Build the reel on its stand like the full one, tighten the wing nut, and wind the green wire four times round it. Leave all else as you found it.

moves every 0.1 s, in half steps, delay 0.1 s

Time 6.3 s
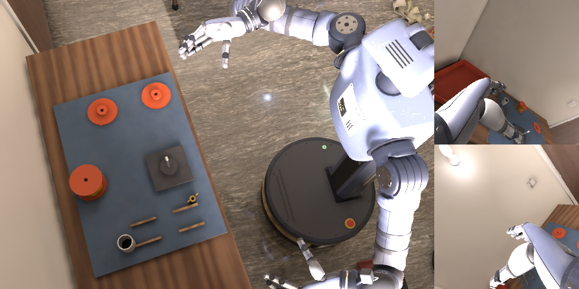C569 R493750406464515408408511538096t515488623i521606624m504606625r487607622l472604602e526805487 L540791289436531570572493569096t515512623i521394624m504394625r487393622l472396602e627846282

R498592532526494494500e544540563 L456574542472504480500
R495590531525494497500e549536558 L456574542472504480500
R494592532525496497500e552530559 L457574544472504480500
R496592533526496494500e553524557 L455574545473504482500
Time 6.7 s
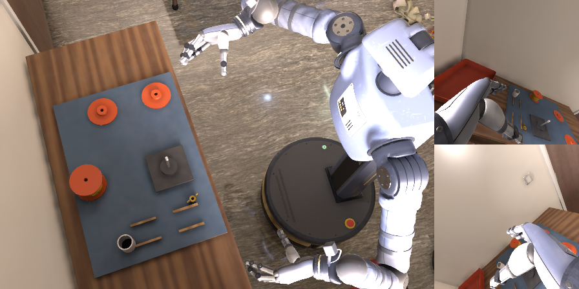C569 R492772413468534412407507536096t515488623i521606624m504606625r487607622l472604602e537813501 L531809298445554563574496568096t515512623i521394624m504394625r487393622l472396602e628844280

R496592533526494494500e554520551 L454574543473504482500
R495592531525494497500e558514549 L456576542472502480500
R495592531525494497500 L458574541475502481500e459494494
R495590531526494494500 L464558536479504486500
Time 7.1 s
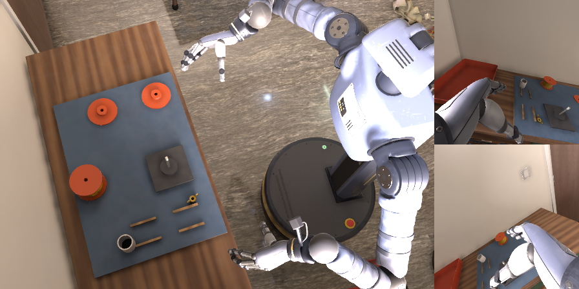C569 R492793420473552419406504533096t515488623i521606624m504606625r487607622l472604602e549817512 L522826307455573551575499566096t515512623i521394624m504394625r487393622l472396602e622841278

R495592531526494494500 L475542526486502489500
R495592531525494497500 L488522512493500495500
R497592530525496497500 L497506504497500499500
R499592530526496494500e532486524
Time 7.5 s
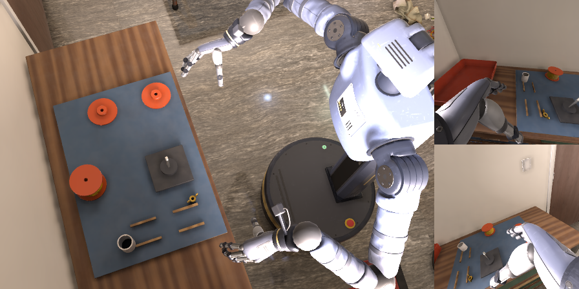C569 R491814427479567429404501530096t515488623i521606624m504606625r487607622l472604602e560816519 L518832311459579546576500565096t515512623i521394624m504394625r487393622l472396602e618842278

R496590529524494495500e527488518
R495572522521496497500e517494512 L500500500
R497552517514498497500e512500505
R500526509
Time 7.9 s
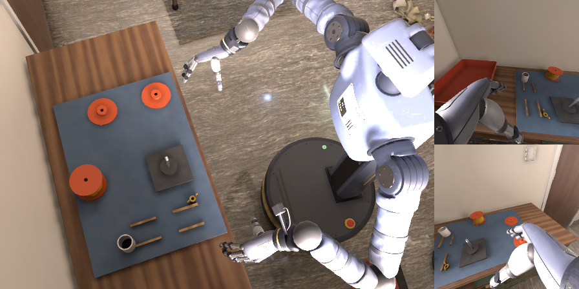C569 R490831433484578440404500526096t515488623i521606624m504606625r487607622l472604602e564815522 L518832311459579546576500565096t515512623i521394624m504394625r487393622l472396602e618842279

hold
R500498500
hold
R500500500502500499500
hold
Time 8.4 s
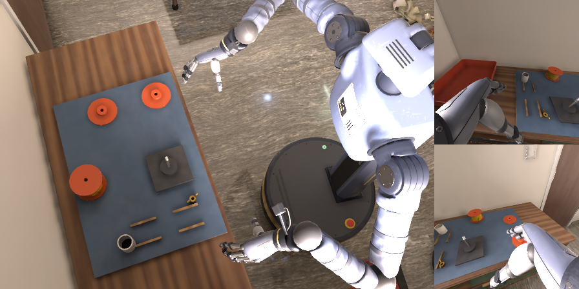C569 R490832433484579440404500526096t515488623i521606624m504606625r487607622l472604602e564815522 L518832311459579547576500565096t515512623i521394624m504394625r487393622l472396602e618842279

B504500499
B514500497
B529500494
R490504498500500500500 B542500490
